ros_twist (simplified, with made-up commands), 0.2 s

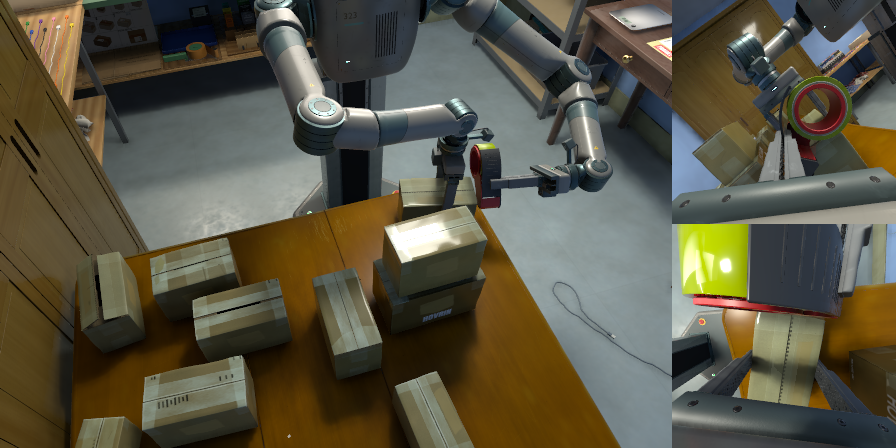R 485 105 109, 0 -1 -100, 97 -24 0, 104. L 546 209 179, -17 -98 -1, -84 15 -52, 3. Base. Camera 1307 -359 1085, -63 12 -77, 24 97 -4

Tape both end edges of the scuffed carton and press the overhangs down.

right_twist: {linear: {x: 0.000, y: 0.000, z: 0.000}, angular: {x: 0.00, y: 0.00, z: 0.00}}
right_gripper: {position: 0.101}
left_twist: {linear: {x: 0.083, y: -0.018, z: -0.002}, angular: {x: 0.00, y: 0.00, z: 0.00}}
left_gripper: {position: 0.000}
cmd_vel: {linear: {x: 0.000, y: 0.000}, angular: {z: 0.00}}
